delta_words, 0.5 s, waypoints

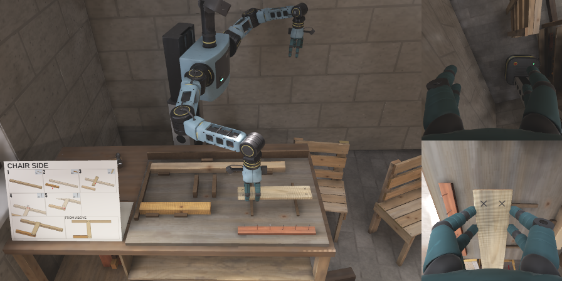R 95 976 935, 0 100 -1, 2 1 100, 51, tips 19 -32 130, 19 36 131, -19 35 131, -19 -32 131. L 426 868 1903, 0 100 0, -37 0 -93, 112, tips 19 66 131, 19 -66 131, -19 -66 131, -19 66 131. Base. Camera 1083, -4 61 79, 100 6 0

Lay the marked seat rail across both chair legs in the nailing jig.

R left 62 down 5 away 8 tipaway 1 ccw 35 close 15t500528491i500457483m500456483r500541482 L right 0 tipaway 0
